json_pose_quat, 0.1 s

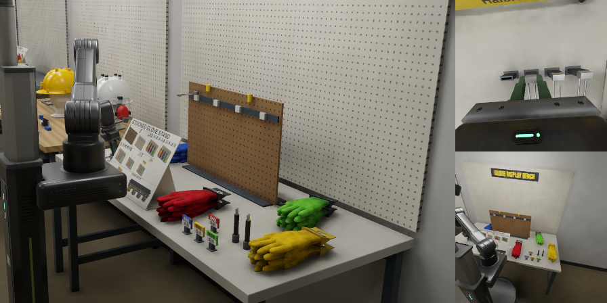R 392 553 56, 23 1 -97, 4 -100 0, 23. Base. Camera -513 -1746 718, 54 80 -25, 83 -55 4
{"arm": {"position": [0.392, 0.553, 0.056], "rotation": [0.001, -0.993, -0.020, -0.116], "gripper": 0.023}, "base": [0.000, 0.000, 0.000]}

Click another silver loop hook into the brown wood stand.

{"arm": {"position": [0.392, 0.553, 0.066], "rotation": [0.002, -0.993, -0.020, -0.116], "gripper": 0.000}}
